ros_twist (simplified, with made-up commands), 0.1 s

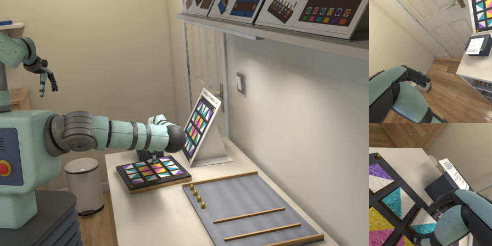R 566 -275 38, 1 0 -100, 83 56 0, 35, tips 13 15 104, 17 63 105, 3 63 105. L 402 54 379, -1 0 -100, -100 0 1, 81, tips 13 10 103, 18 -89 104, 3 -90 105. Base. Camera -1067 -868 717, 92 25 -29, 24 -97 -8

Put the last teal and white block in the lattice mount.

right_twist: {linear: {x: 0.000, y: 0.000, z: 0.000}, angular: {x: 0.00, y: 0.00, z: 0.00}}
right_gripper: {position: 0.036}
right_thumb: {thumb_x: -0.010, thumb_y: -0.013, thumb_z: 0.000}
right_index: {index_x: 0.000, index_y: 0.020, index_z: 0.000}
right_middle: {middle_x: 0.000, middle_y: 0.020, middle_z: 0.000}
left_twist: {linear: {x: 0.000, y: 0.000, z: 0.000}, angular: {x: 0.00, y: 0.00, z: 0.00}}
left_gripper: {position: 0.081}
left_thumb: {thumb_x: 0.000, thumb_y: 0.000, thumb_z: 0.000}
left_index: {index_x: 0.000, index_y: 0.000, index_z: 0.000}
left_middle: {middle_x: 0.000, middle_y: 0.000, middle_z: 0.000}
cmd_vel: {linear: {x: 0.000, y: 0.000}, angular: {z: 0.00}}
